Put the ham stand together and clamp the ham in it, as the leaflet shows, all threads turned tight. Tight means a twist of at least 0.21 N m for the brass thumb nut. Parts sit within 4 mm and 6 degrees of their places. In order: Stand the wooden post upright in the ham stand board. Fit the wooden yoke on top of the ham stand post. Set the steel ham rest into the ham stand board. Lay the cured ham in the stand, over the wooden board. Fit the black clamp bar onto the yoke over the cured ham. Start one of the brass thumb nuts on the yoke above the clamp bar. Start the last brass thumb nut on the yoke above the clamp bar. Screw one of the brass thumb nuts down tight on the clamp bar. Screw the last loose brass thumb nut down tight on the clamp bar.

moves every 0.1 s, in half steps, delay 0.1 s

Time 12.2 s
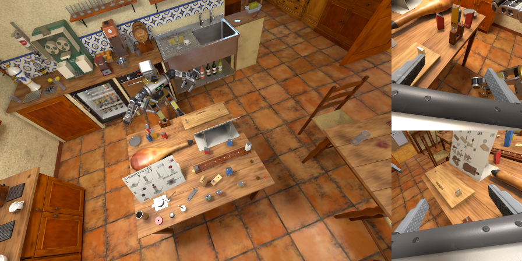C556 R366781508592536486483504401110e275820506 L431794570439547436432509573110e458821653

hold
R500496500 L500496500
R500488500e500488500 L500488500e500488500
R500478500e500478500 L500478500e500476500
R500466500e500466500 L500466500e500466500
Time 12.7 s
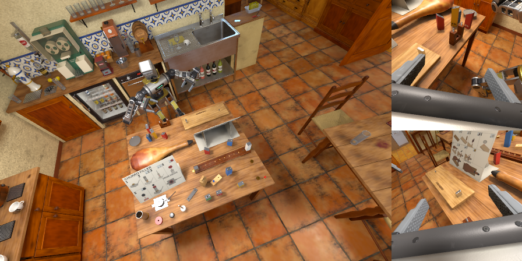C556 R366779507592536486483504401110e275819506 L431792570439547436432509573110e458820653

R500456500e499456498 L500458500e501460497
R500450500e501450497 L500450500e502454495
R500452500e501452497 L500452500e500456496
R500456500e500458500 L500456500e500458500
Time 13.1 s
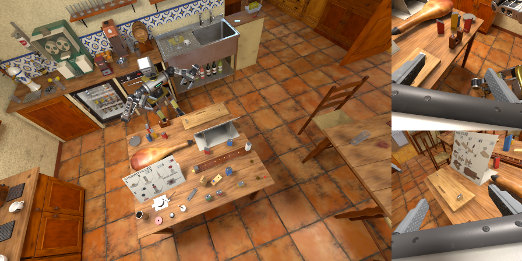C556 R366768508592536486483504401110e275807506 L431781570439547437432509573110e458810652

R500458500e500460500 L500460500e499458503
R500458500e500460500 L500458500e501458502
R500462500e500460500 L500460500e500460500
R500464500e498462501 L500462500e500462500
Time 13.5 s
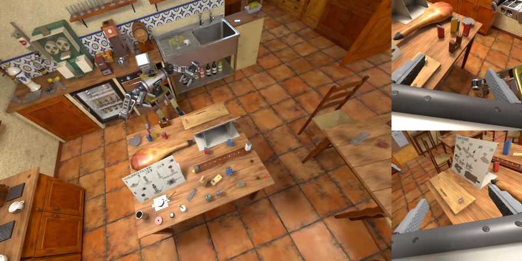C556 R366759508592536486483504401110e275798506 L431773570439547436432509573110e458801652

R500462500e500464500 L500464500e498462501
R500456500e500458500 L500458500e500458500
R500458500e500458500 L500458500e500458500
R500460500e500460500 L500458500e500460500
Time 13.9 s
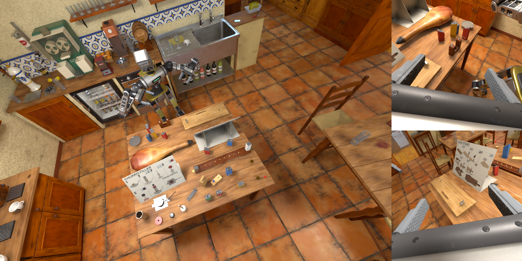C556 R366752508592536486483504401110e275792506 L431765570439547436432509573110e458794652

R500460500e500460500 L500460500e500460500
R500460500e500460500 L500460500e500460500
R500462500e500462500 L500462500e499462503
R500460500e500460500 L500460500e500460500
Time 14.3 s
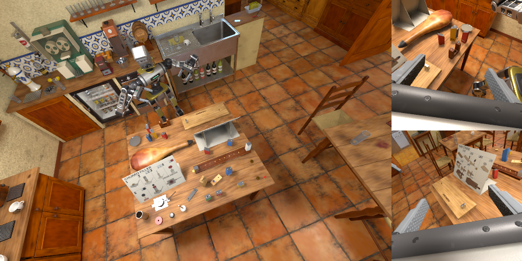C556 R366743508592536486483504401110e275783506 L431756570439547437432509573110e458786652

R500460500e500460500 L500460500e500460500
R500460500e500460500 L500460500e500460500
R500466500e499466503 L500466500e499462503
R500476500e498474505 L500476500e496470508
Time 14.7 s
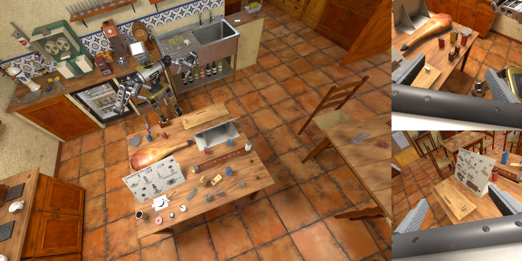C556 R366734508592536486483504401110e275773506 L431747570439547437432509573110e458775653

R500488500 L500488500e498482505
hold
hold
hold
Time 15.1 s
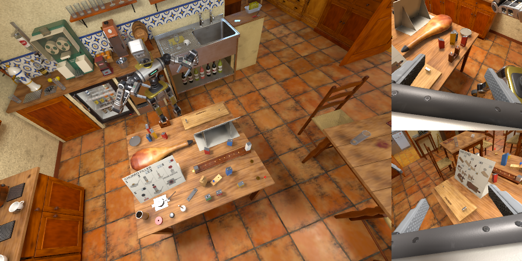C556 R366733508592536486483504401110e274771507 L431746570439547436432509573110e458773654

R500498500
hold
R497512493505502502500 L504496499504496500500
R489534481513504506500 L507492497511488500500
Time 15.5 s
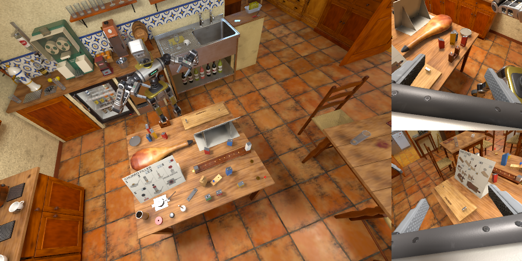C556 R366733507592536486483504402110e274771506 L431746570439547436432509572110e458773653

R479560467525510510500 L514490497519478499500
R471580455537514514460 L518488497525470499500
R462590450544518516460 L523490498528464500500
R454594451548522514460 L524492502528462500500
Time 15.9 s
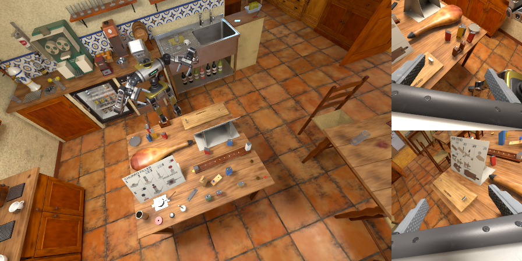C556 R360749498587548488472527408080e271781512 L435743569453559434418497557110e460765653

R447592456547528512460e487558541 L525498504528460500500
R440590458545534513460e489556545 L526502505527460498500
R435588462543540512500 L526506507525460499500
R430586466541544508500 L527510509523458498500
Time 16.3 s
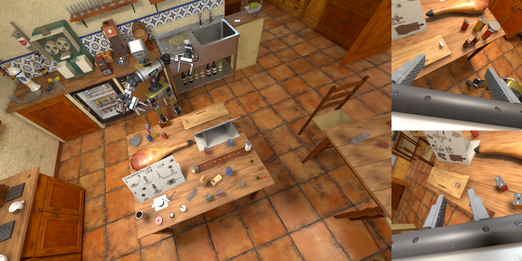C556 R347768490580559486450552431030e268794522 L440744570472572436405489529110e461758654

R426584472538546505500 L528516513523458498500
R423580475533548503500 L529520515520458497500
R421580478528550500500 L529524515518456496500
R421580482525552497500 L530528517516456496500
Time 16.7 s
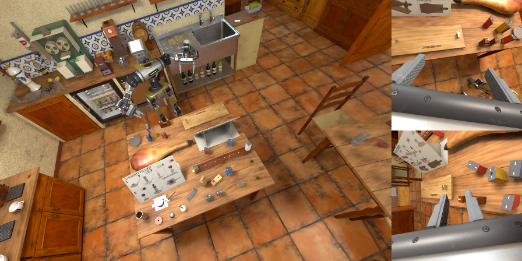C556 R333784485574564477433564462030e266802533 L446747573491581442401489500110e461754655

R422580484521552494500 L529534521514454497500
R422580484518552491500 L529538521513454495500
R422580486515550490500 L530544523510456492500
R423580488513550489500 L528546524507456491500
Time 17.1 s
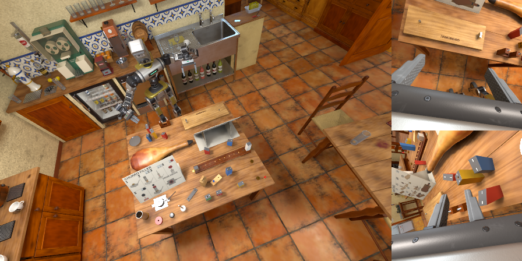C556 R314803481564564459430572503030e268814558 L453756578515586451407495463110e460754659

R424582490510548486500e538534586 L524542523506462493500
R424582492509548484500e546530579 L519534516504472494500
R424584492506546483500e549524569 L512522508503482497500
R424584492504544482500e550516560 L504508505
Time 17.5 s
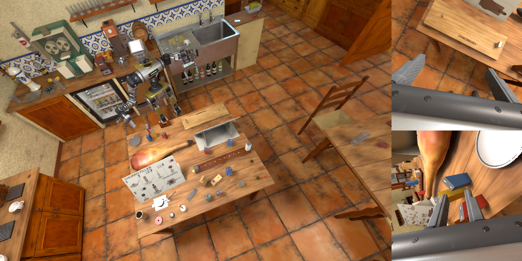C556 R298821479555560442446578530030e277821575 L457763581528587459418500443110e460755661

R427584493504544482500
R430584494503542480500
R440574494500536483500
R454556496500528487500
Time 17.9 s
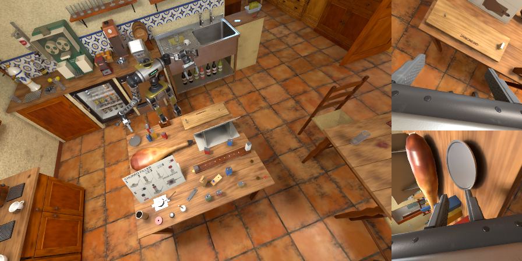C556 R283838478544554428469584545030e286823583 L457763582529587459418500442110e460755662

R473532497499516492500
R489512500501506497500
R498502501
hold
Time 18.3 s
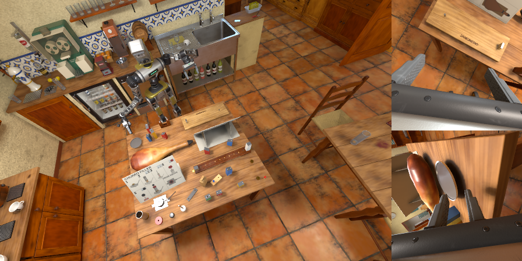C556 R279842478540553425475585547030e288823584 L457763581529587459418500442110e460755662

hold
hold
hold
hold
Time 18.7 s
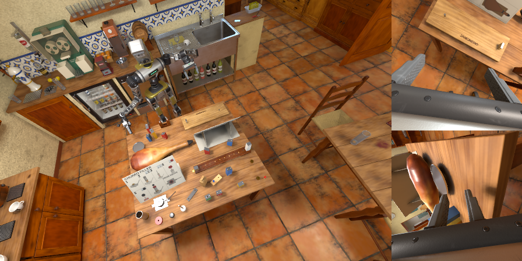C556 R279842478540553426475585547030e288823584 L457763581529587459418500443110e460755662

hold
R501490487504498499500
R504478471511492496500
R514460456519488493500
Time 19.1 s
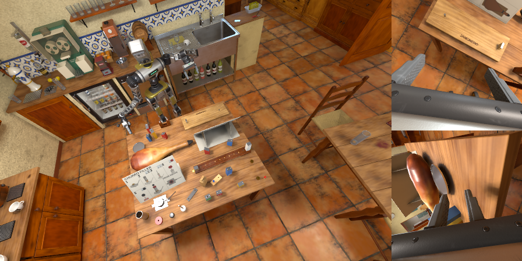C556 R280840475543555428475583549030e285823580 L457763582528587459418500443110e460755662

R525450448521486492500
R545452449513490495500e480492424
R556470456
R550510462491506503500
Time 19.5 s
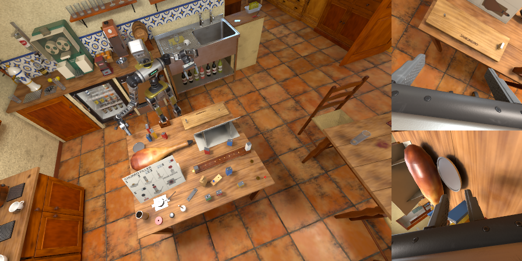C556 R288831465549560437474579556030e280821565 L457763581529587459418500443110e460755662

R533546468479514508500
R518558479479514508500
R508546486485510506500
R502526493493506503500
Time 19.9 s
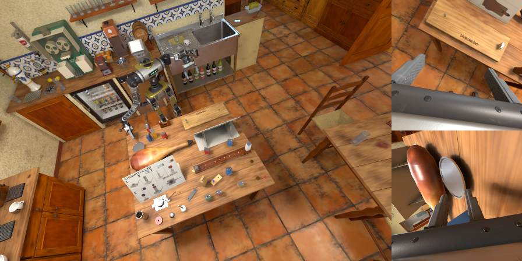C556 R293840460542555427474584548030e288824568 L457763582529587459418500442110e460755662

hold
hold
hold
R510510486499500498500
R518520468
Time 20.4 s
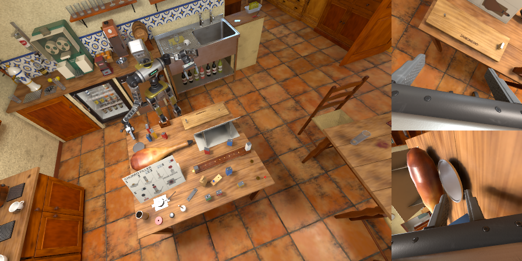C556 R293842459540553425475585547030e290825568 L457763581529587459418500443110e460755662

R524528457
R524530455
R520526463
R516518473
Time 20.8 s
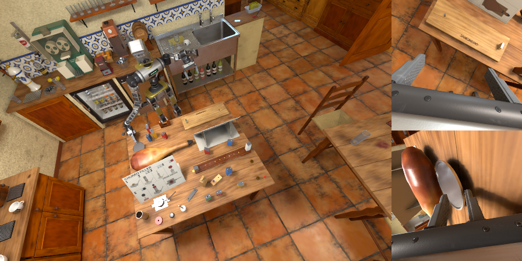C556 R298848450541553425475585547030e293824560 L457763581529587459418500443110e460755662

R508510486
hold
hold
R500500500500502500470
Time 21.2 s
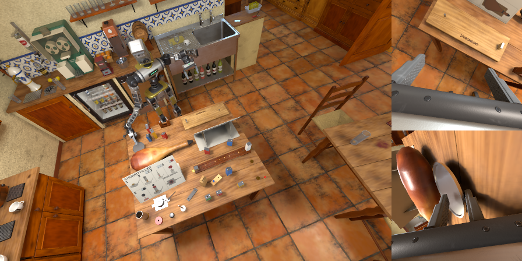C556 R300850447540553425475585547030e293824559 L457763581529587459418500443110e460755662

R500500500
hold
hold
hold
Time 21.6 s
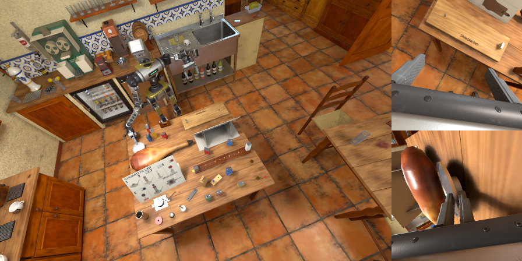C556 R300848447540551424476586545010e294824559 L457763582528587459418500442110e460755662

hold
hold
R502494495
R507472485
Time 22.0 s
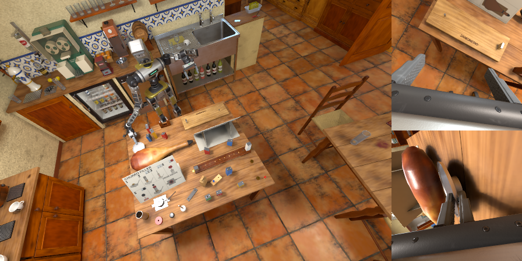C556 R300848447540550423477587544010e294824559 L457763582528587459418500443110e460755662

R510450481e503496469
R510432481505498502500e501494468
R507410485501494502500e489488464
R504396488497492499500e478484459
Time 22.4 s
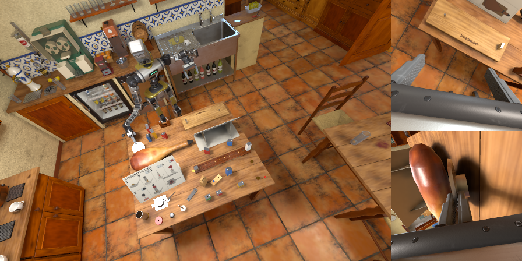C556 R302837443540554426475584547007e293823552 L457763581529587459418500443110e460755661

R505392490499486496500e474478452
R509378484493482494500
R511378483493482494500
R512388491499482496500
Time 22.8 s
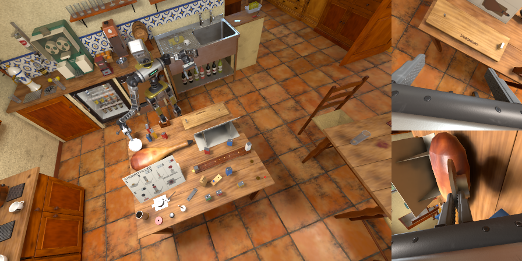C556 R303814441549554431471584545007e286817540 L457763581529587459418500443110e460755662

R512386498499482496500
R513386501497484497500e482456441
R517386504499484496500e489454442
R519388510499484496500
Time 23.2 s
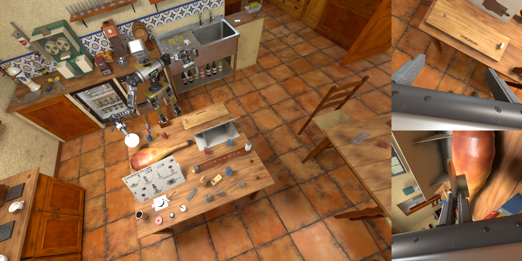C556 R306791440558553438466585541007e282807527 L457763581529587459418500442110e460755662

R520390514499486496500
R524390519498486494500
R527390522498486494500e478442459
R531394525499488496500e470436466
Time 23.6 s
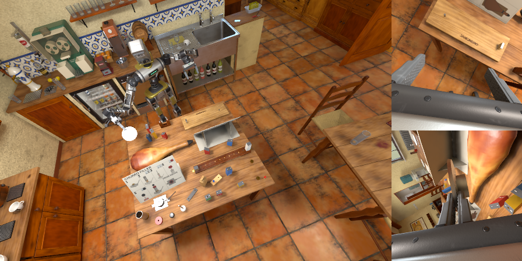C556 R310771443565552445464585538007e279798519 L457763581529587459418500442110e460755662

R533398531499490496500e472436472
R537398535497490497500e464432479
R543402542497490497500e468432482
R548408544499492496500
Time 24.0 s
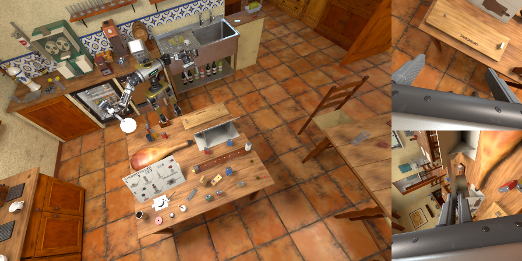C556 R318747450570551451462586535007e270779512 L457763581529587459418500442110e460755662

R555414550499494496500
R561424554497496497500
R569438560
R577452563496502495500
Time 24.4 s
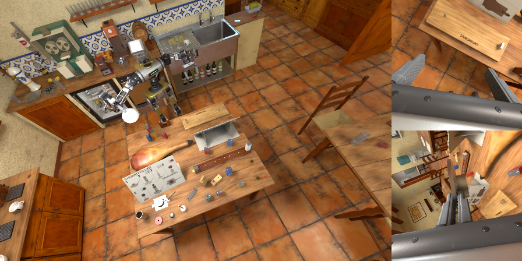C556 R330730461572551453461586533007e266765509 L457763581529587459418500442110e460755662

R583474563494504496500e510470488
R586496560495506498500e527488481
R587520555495508498500
R585536550495512498500
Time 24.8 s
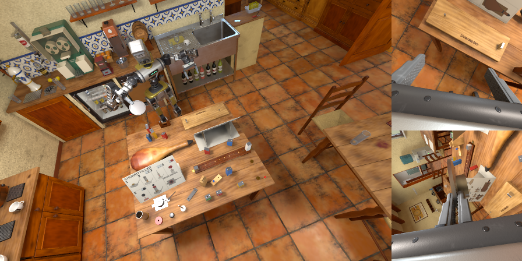C556 R348727474570549449463587532007e270760506 L457763581529587459418500443110e460755661

R578556543496512500500
R573566537496512500500
R567576531497512499500
R558576525497512499500
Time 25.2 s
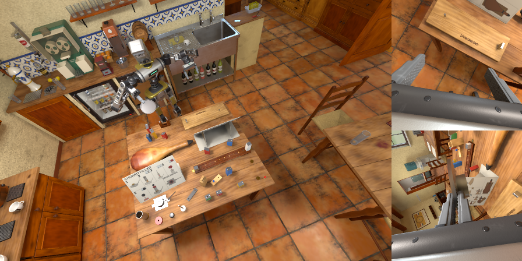C556 R364740482565548441466588533007e280766503 L457763581529587459418500442110e460755661

R545564517498510501500
R532544512498508501500
R515522507497504499500
hold
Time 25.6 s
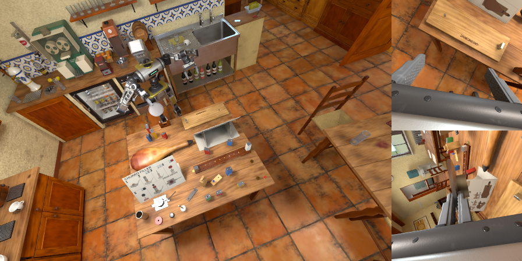C556 R373753485560548436467588535007e286771502 L457763581529587459418500442110e460755661

hold
hold
R500496500
hold
B500500499
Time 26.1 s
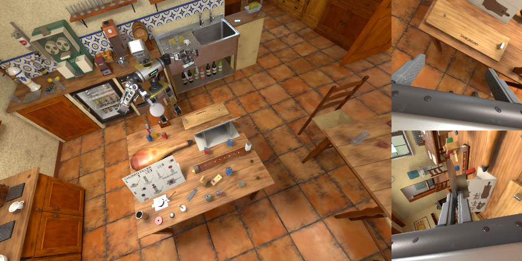C556 R373753485560548436468588535007e286771502 L457763581528587459418500443110e460755661

B501500494
B502500487
B504500480
B505500474
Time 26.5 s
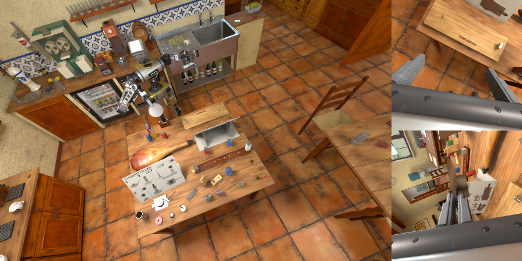C556 R369753484558548434469588536007e283771503 L456763577527587458416500445110e462755657

L499500498 B506500468
B506500461
R498496501497500497500 B507499455
B509499449
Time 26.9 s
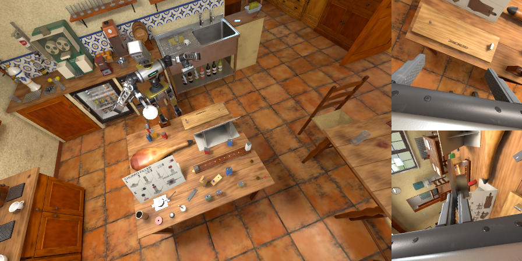C556 R356753479550547427473588539007e272771508 L453763562522587456411500455110e467755640

B510500444
R500498500 L499500498 B511500439
R498498501 B511499434
B512499430
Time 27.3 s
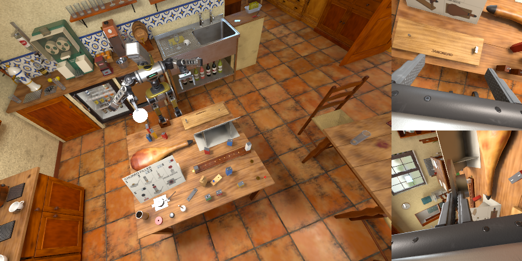C556 R337753475539547420480589542007e260771515 L445763541515587453405500469110e471755621

B512499426
B513499423
B514499420
B514499418
